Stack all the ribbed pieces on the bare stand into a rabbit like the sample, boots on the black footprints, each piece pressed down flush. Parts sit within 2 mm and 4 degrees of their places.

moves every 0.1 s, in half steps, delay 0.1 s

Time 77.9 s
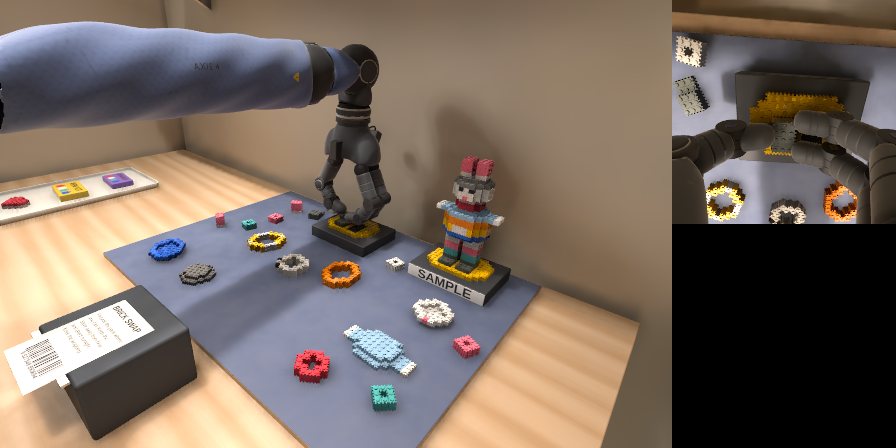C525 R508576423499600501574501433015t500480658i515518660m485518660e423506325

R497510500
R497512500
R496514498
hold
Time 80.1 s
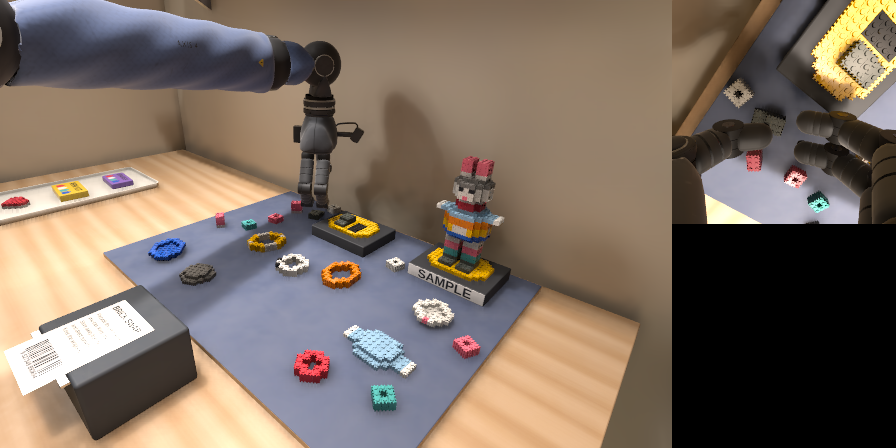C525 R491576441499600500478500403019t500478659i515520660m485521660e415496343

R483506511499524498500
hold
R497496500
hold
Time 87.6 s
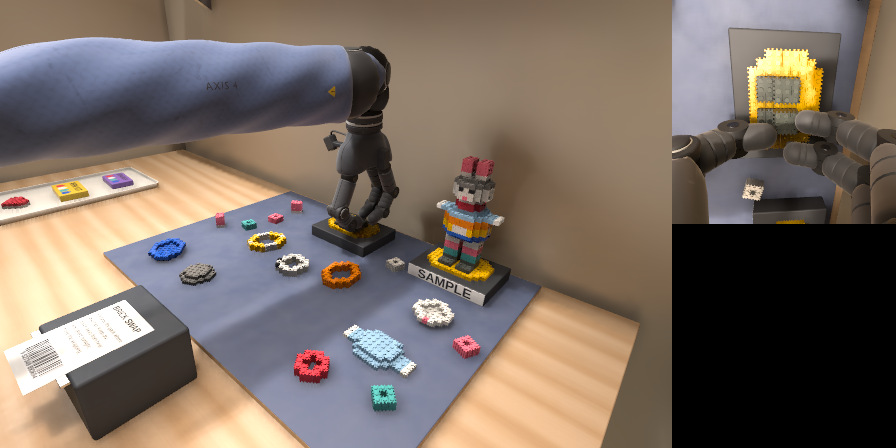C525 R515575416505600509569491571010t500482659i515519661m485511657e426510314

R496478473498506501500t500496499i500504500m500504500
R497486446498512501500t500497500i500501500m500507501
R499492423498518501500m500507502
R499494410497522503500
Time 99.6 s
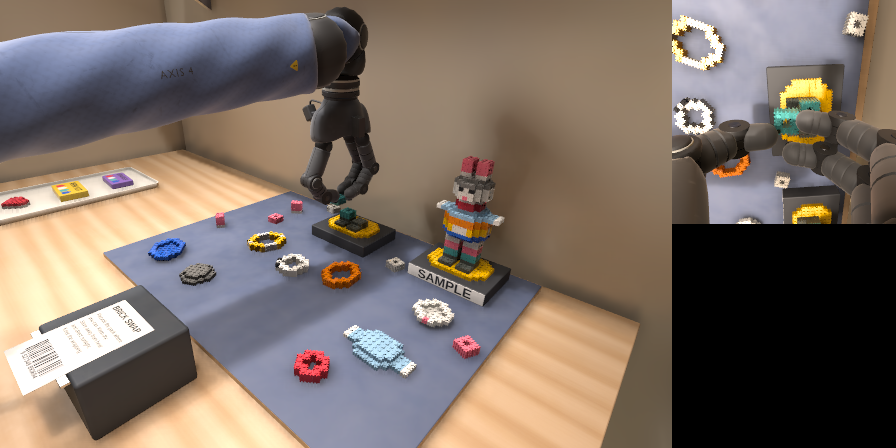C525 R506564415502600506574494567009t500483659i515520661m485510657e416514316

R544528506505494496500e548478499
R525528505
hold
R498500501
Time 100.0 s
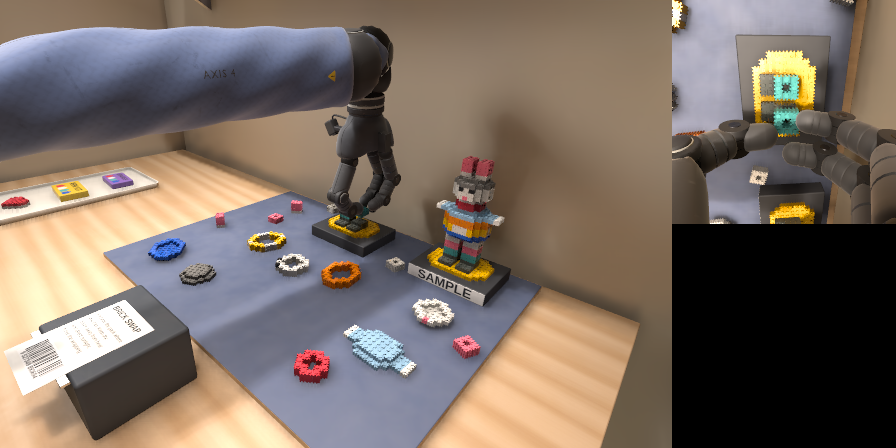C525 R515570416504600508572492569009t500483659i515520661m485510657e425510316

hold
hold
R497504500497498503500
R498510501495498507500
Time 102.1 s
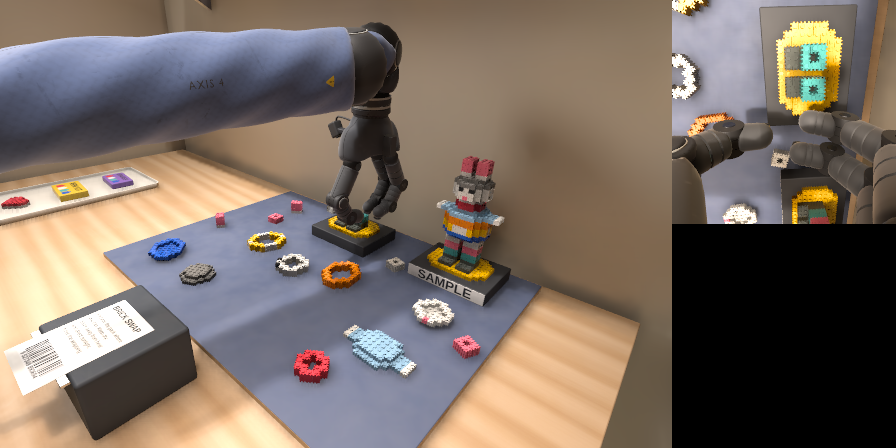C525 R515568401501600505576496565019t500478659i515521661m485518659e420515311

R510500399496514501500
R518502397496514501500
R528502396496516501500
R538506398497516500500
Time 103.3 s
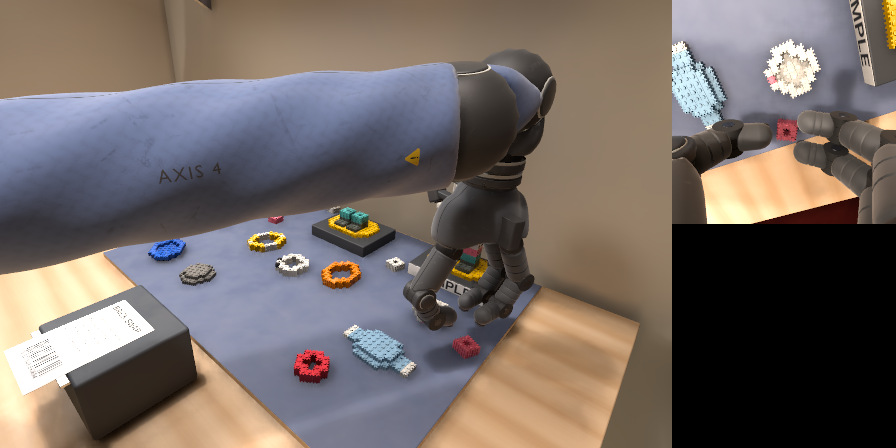C525 R543577346499600500592501538020t500478659i515521660m485520660e427520289

hold
hold
hold
R497510500
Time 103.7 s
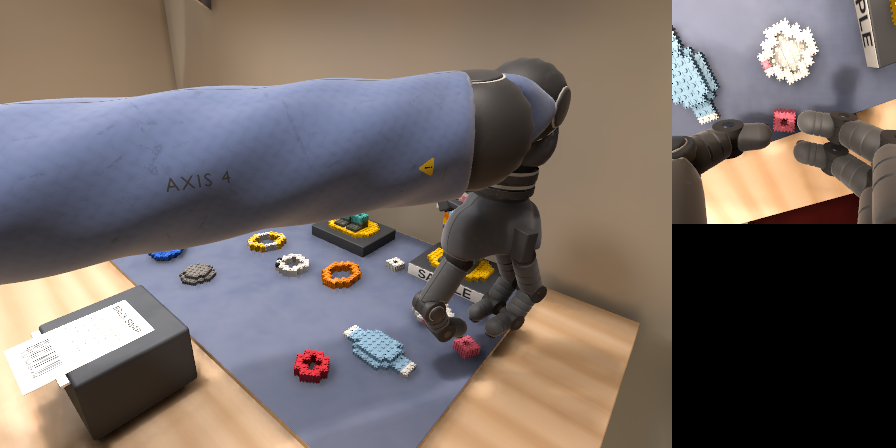C525 R543577345500600500593500538020t500478659i515521660m485520660e427520288

R497522500
R497526500
R498518501
R497508500
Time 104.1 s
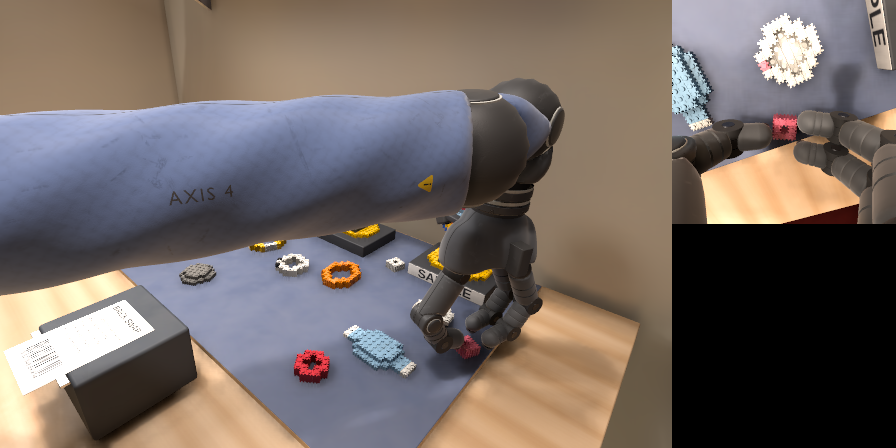C525 R543582345500600500592500538020t500478659i515521660m485520660e428520286

hold
hold
hold
Rt500505500i500496500m500496500
Rt500506500i500495500m500495500
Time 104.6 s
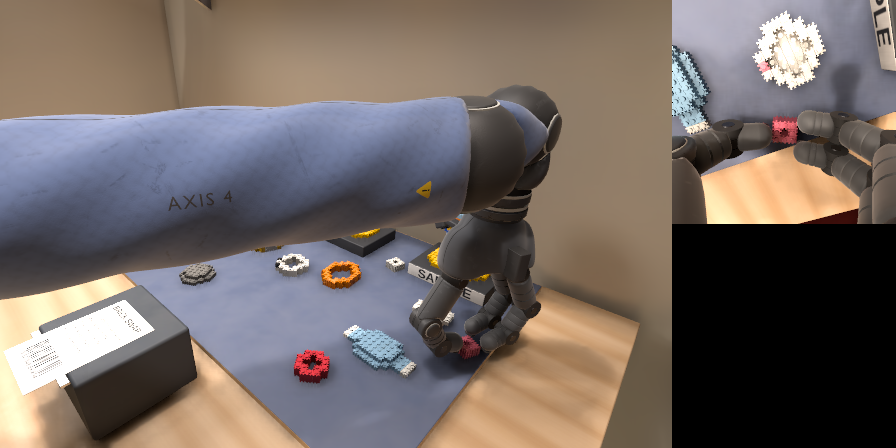C525 R543583345500600500593500538019t500478659i515521660m485520660e428520286

Ri500495500
Rt500500499i500499500m500499500
Rt500502497i500498498m500497498
Rt500505496i500496497m500495497
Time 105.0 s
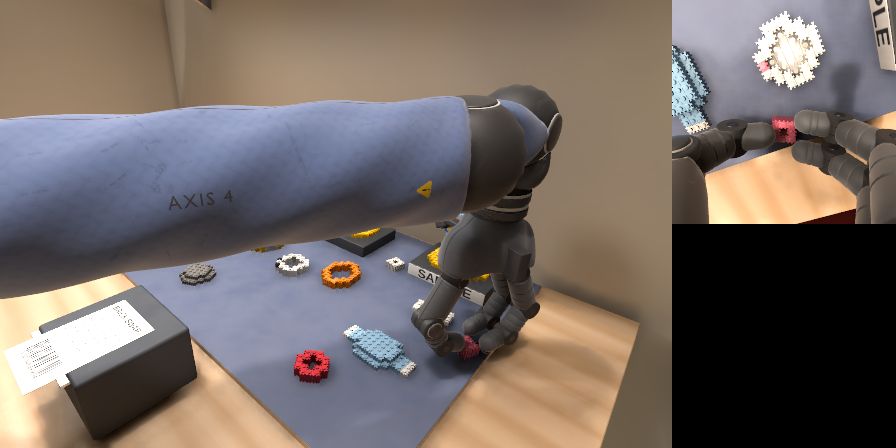C525 R543583345500600500593500538015t500481660i515518661m485518661e428520286

Rt500507496i500495497m500494497
R497488500
R497478503500502500500t500508496i500494497
R487464516500510500500
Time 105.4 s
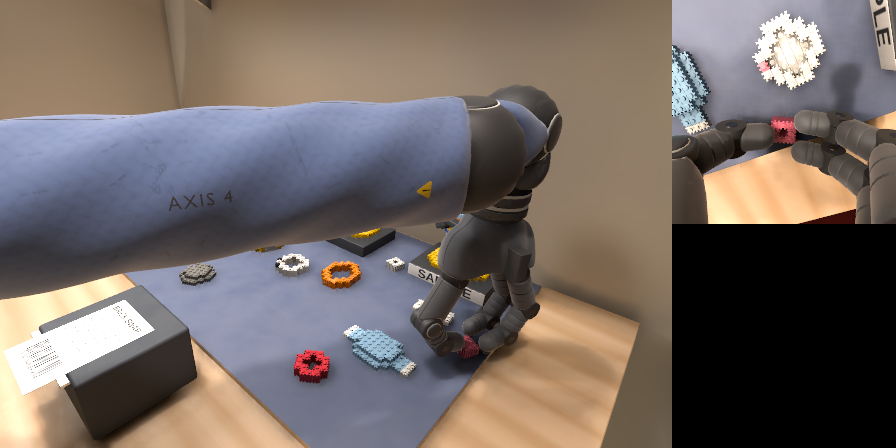C525 R543582345500600500593500538015t500480659i515518660m485518660e428520286

R477454532499520498500
R462448552499528498500
R454450567500532500500
R447458577500534500500
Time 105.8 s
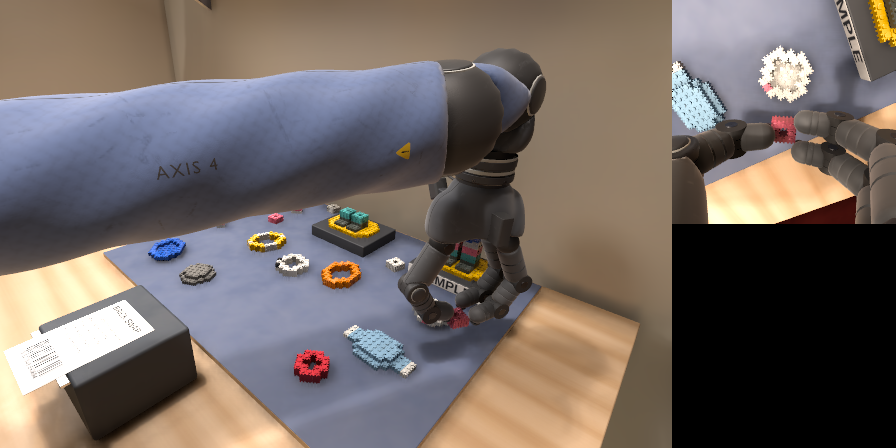C525 R538573353500600500597500523015t500480659i515518660m485518660e423521291

R445470581500536500500
R442478587500536500500
R445482590500538500500
R450486593501538502500
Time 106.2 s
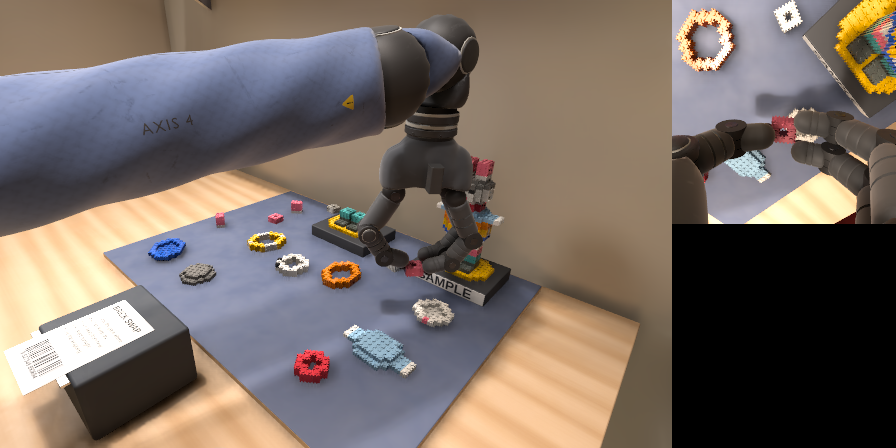C525 R527567369500600500600500499015t500480659i515518660m485518660e421521295

R451490598501538502500
R456494601500538500500
R460494603502538499500
R466498600502536499500
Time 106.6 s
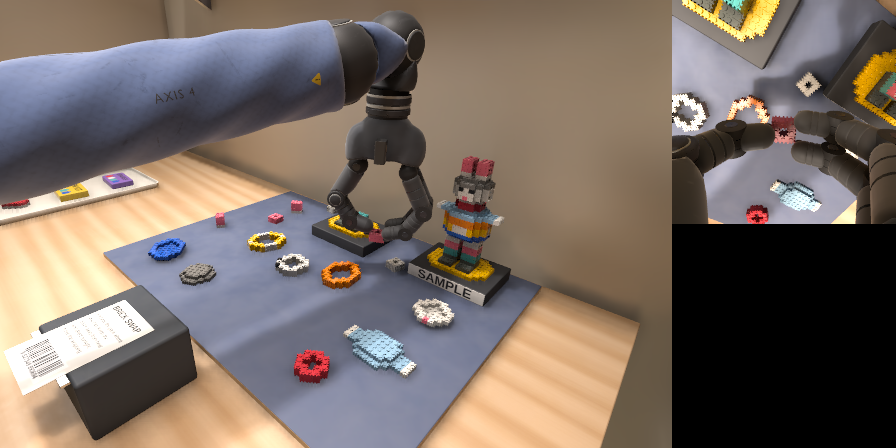C525 R516566392500600500595500468015t500480659i515518660m485518660e421517305

R469498601500536500500
R472500595500534500500
R475500588503532500500
R479500572503528500500
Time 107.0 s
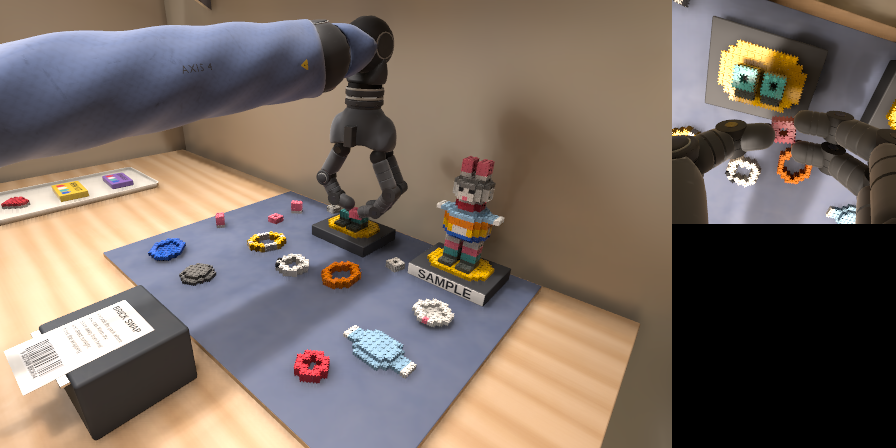C525 R510566413499600500583501444014t500480659i515518660m485518660e424510317

R483498558502524499500
R489498530
R496496508502504499500
hold
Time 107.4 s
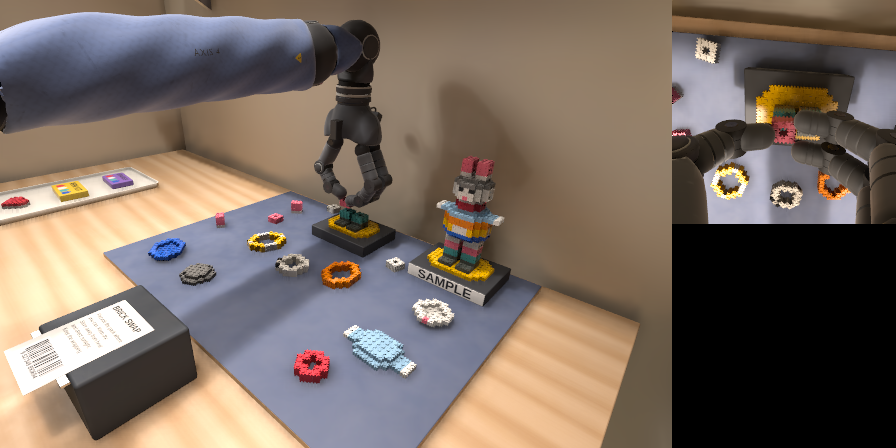C525 R508567423499600500575501433014t500480659i515518660m485518660e424507323

hold
R497502500
R497508503
R497510500
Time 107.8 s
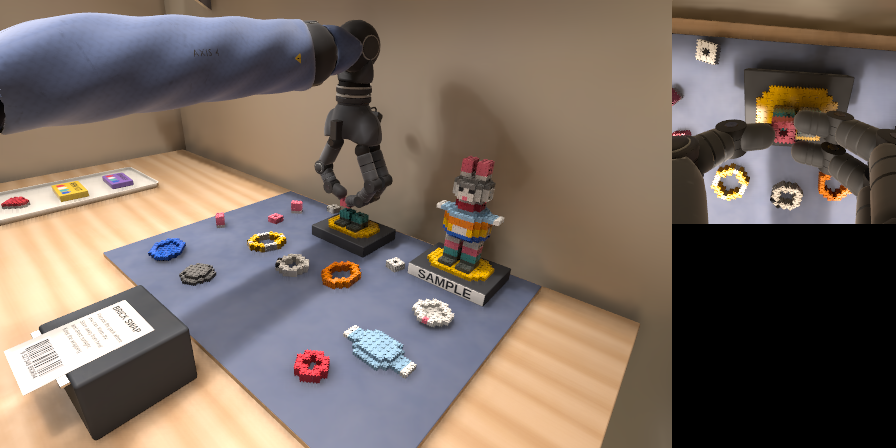C525 R508568423499600501574501433014t500480659i515518660m485518660e424507323

R497508500
R497506500
R497504500
R497506500
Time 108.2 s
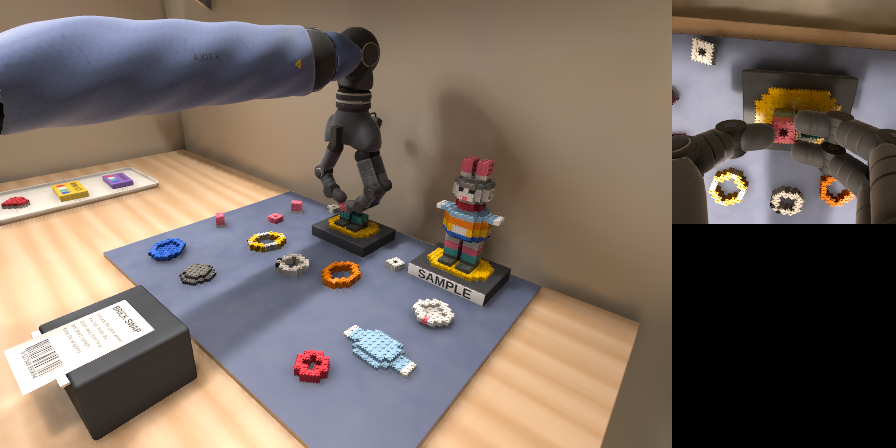C525 R508570423499600501574501433015t500480659i515518660m485518660e423507323

R496510498
hold
hold
R497504500t500505498i500495499m500495498
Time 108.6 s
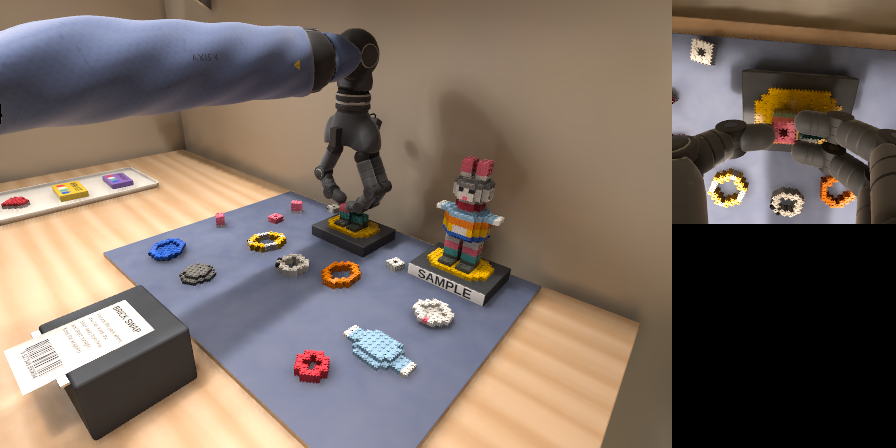C525 R508570423499600501574501433015t500481658i515518660m485518660e423507323

R497498500t500502499i500498499m500498499
R497488500t500499500i500501500m500501500
R494478502t500498500i500502500m500502500
R474472509500498500500
R449476516500496500500m500502500
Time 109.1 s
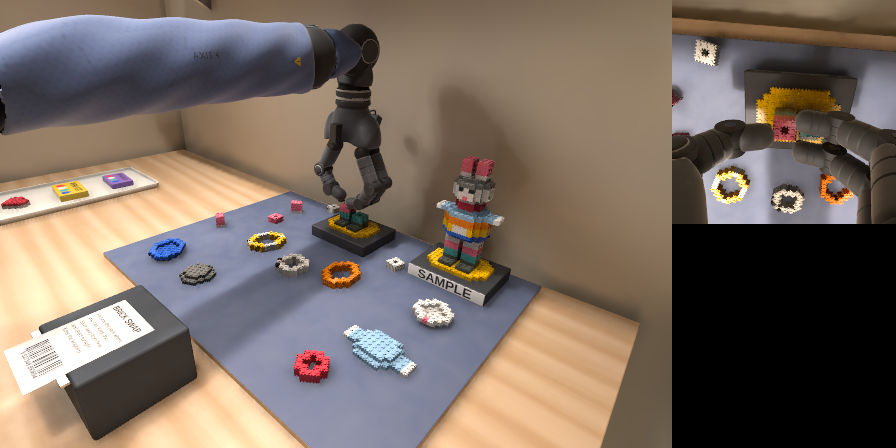C525 R506567424499600501575501434018t500479658i515520660m485519660e423507323

R427488524499494498500
R416500530499494498500
R412516529500494500500
R411528527498492501500
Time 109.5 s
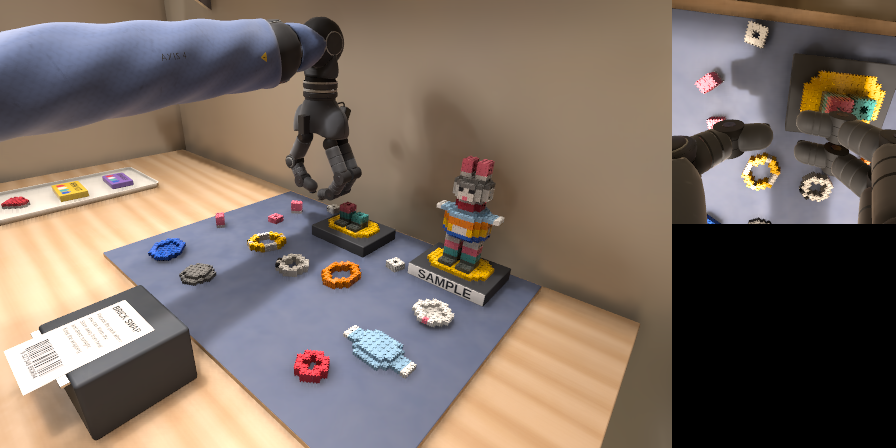C525 R489567430500600501578500437019t500479658i515520660m485520660e415511322

R415534526500492500500
R420538522500494500500
R434532518500496500500
R447524515500496500500
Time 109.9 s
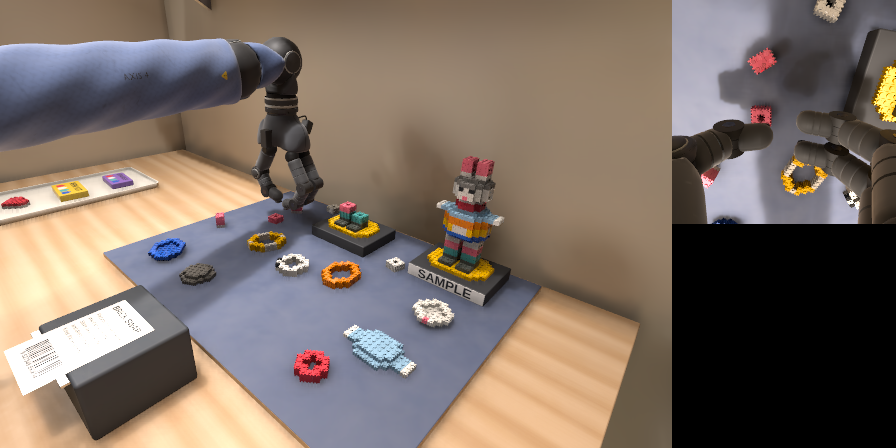C525 R473575434500600500580500441019t500479658i515520660m485520660e408514322

R468514508
hold
hold
hold
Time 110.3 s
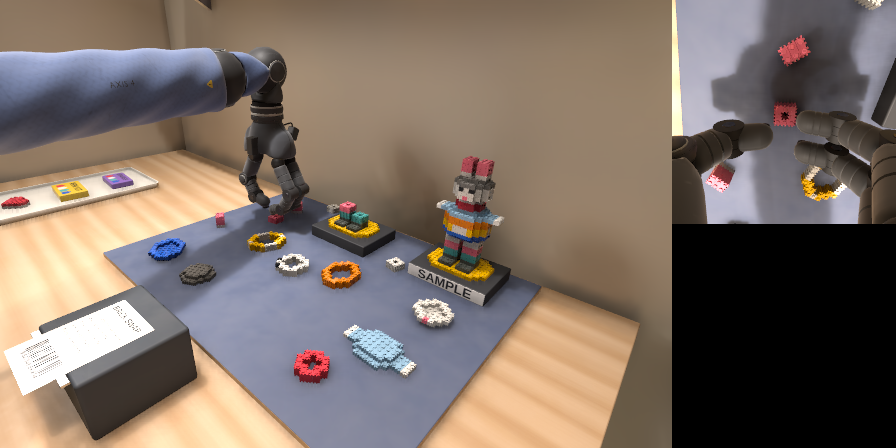C525 R469577435500600500581500442019t500479658i515520660m485520660e406515322

R497508500
R497520500
R497522500
R497518500
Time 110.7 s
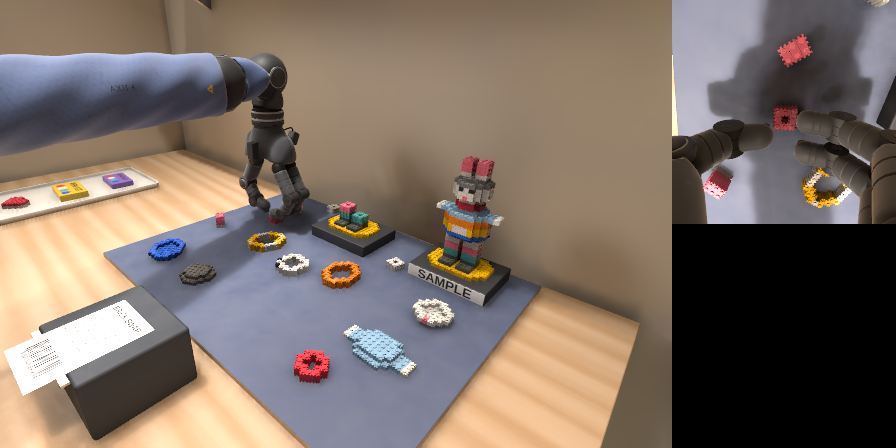C525 R469581435500600500581500442019t500479658i515520660m485520660e405515322

R499510498
hold
hold
R497496500
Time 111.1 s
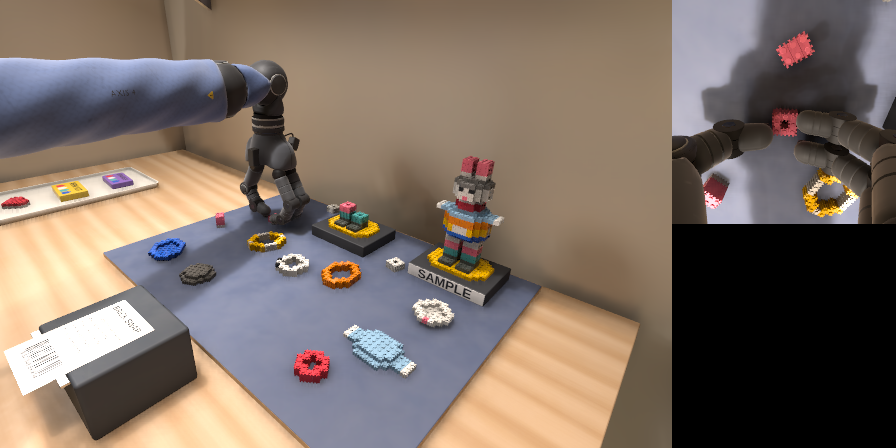C525 R469583435500600500581500442019t500479658i515520660m485520660e405515322

Rt500505500i500496500m500496500
Ri500495500m500495500
Rt500505500i500495500m500495500
Rt500500499i500498499m500500499
Rt500503498i500496498m500499499
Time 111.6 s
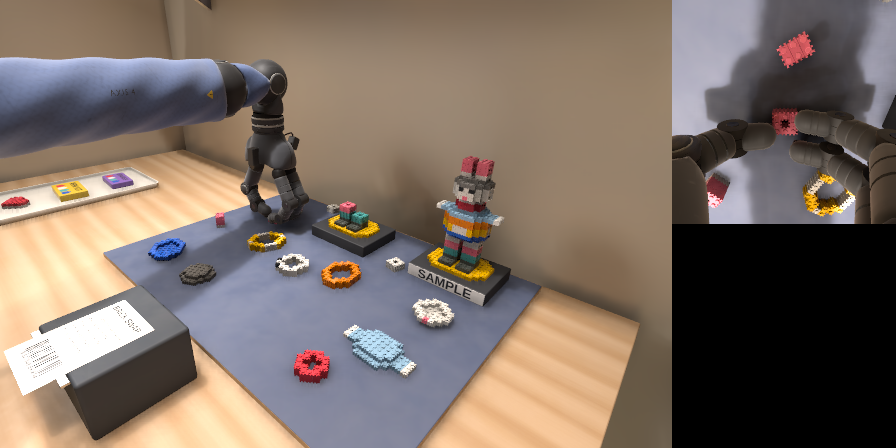C525 R469582435500600500581500442013t500481659i515518661m485516660e405515322

Rt500505496i500494496m500497498
R497496500t500507496m500496498
R497490500t500507496i500492496m500496498
R502480499500496500500t500507497
R516466492502484499500
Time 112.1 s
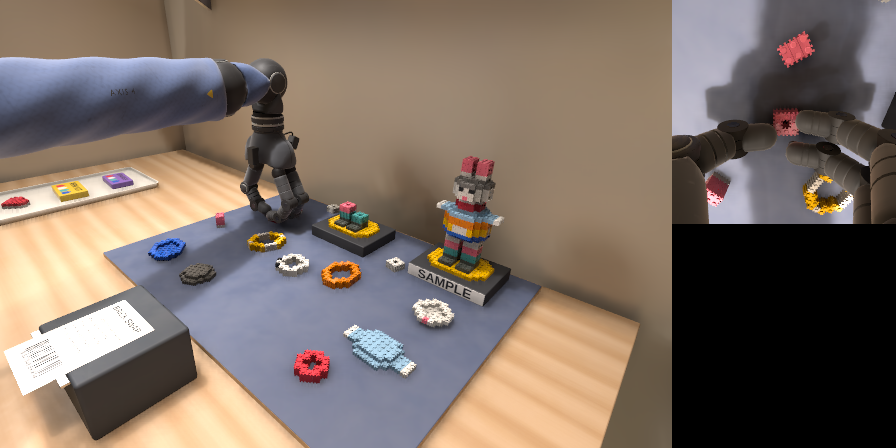C525 R469581435500600500582500442011t500482658i515519661m485512657e405515322

R533454483502470499500m500499500
R548450473502456499500
R560448469502448499500
R570450463502444499500i500489495m500499500
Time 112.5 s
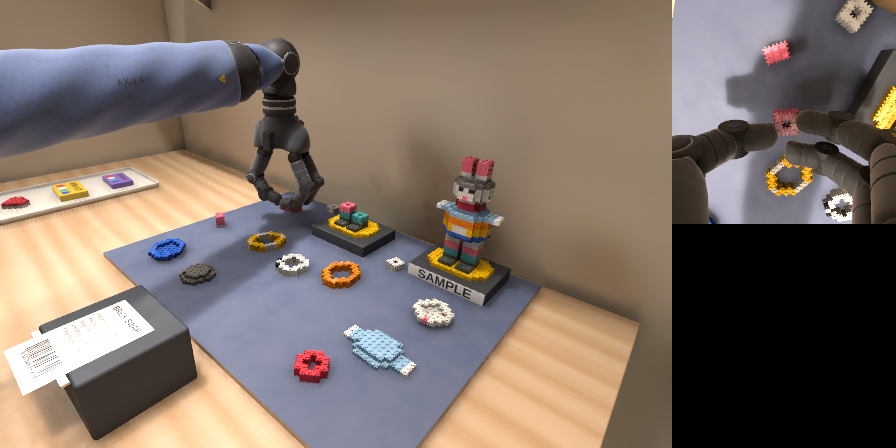C525 R479571430501600502595500469010t500483658i515520661m485511657e409515319

R577454462502440499500
R577460462502438499500
R577464462503436497500
R576472463502438496500
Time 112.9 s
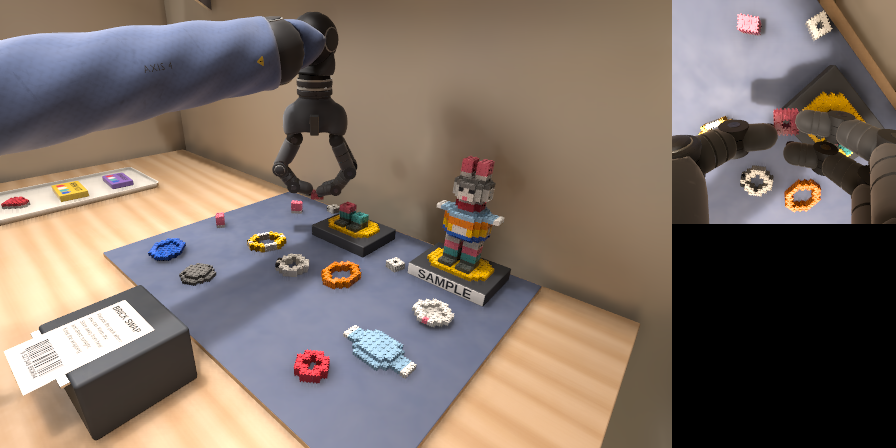C525 R497563423501600504599498514010t500483658i515519661m485511657e415514318

R573480466502438496500e539478509
R562492472502442496500
R552504481502444496500
R538522489502450496500
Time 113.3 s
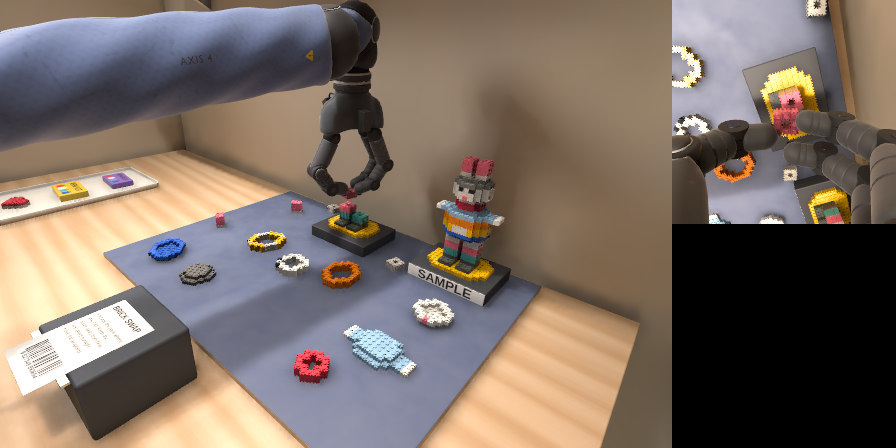C525 R511562417502600506583495555010t500483658i515519661m485511657e422510318

R524528498502460496500
R509520498500476497500
R502504499
hold
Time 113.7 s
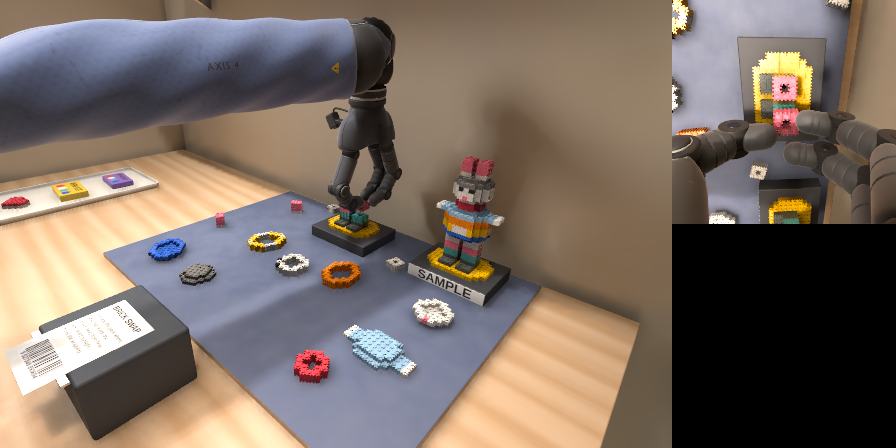C525 R515566416503600507571493570010t500483658i515519661m485510657e425509317

hold
R496504501500502503500
R496512501498502504500
R497512500
R499508498498500501500
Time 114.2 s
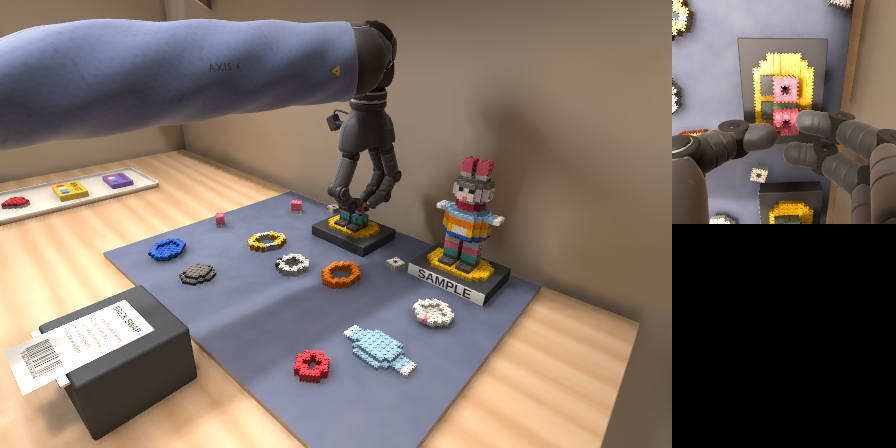C525 R514568417501600506572495570010t500483658i515519661m485510657e426508318

R497504500
R497504500
R497508500
R497510500
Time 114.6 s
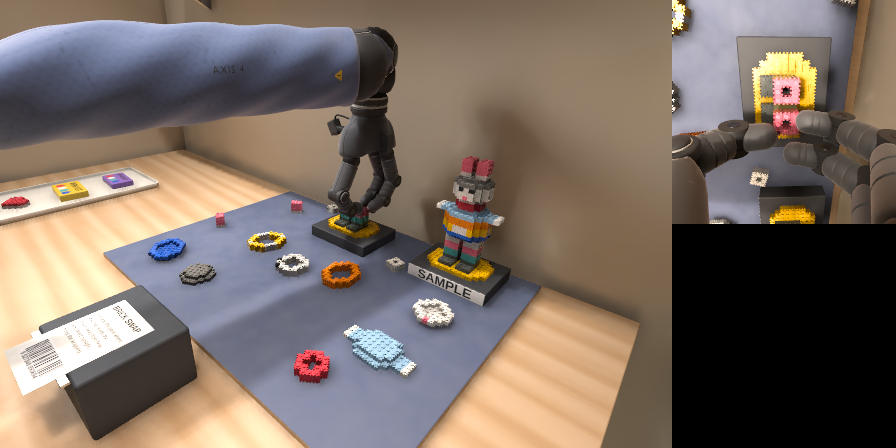C525 R514570416501600506572496570010t500482658i515519661m485510657e426508318

hold
R496508498
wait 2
R497502500t500503499i500495498
R497496500t500500501i500499500
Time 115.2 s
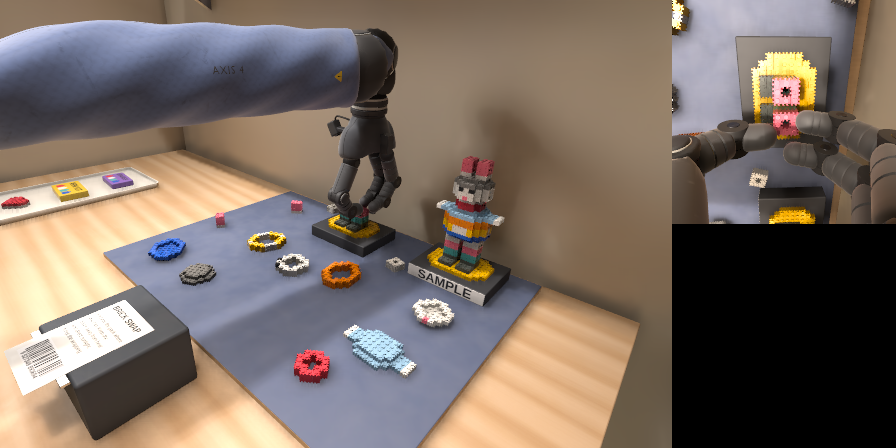C525 R515570417500600506572495570010t500482658i515519660m485510657e427508318

R497488500t500498500i500501500m500502500
R499478496499498498500t500497500i500503500m500503500
R508472478499486498500t500496499i500504500m500505500
R521478457497474500500t500497500i500501500m500507502
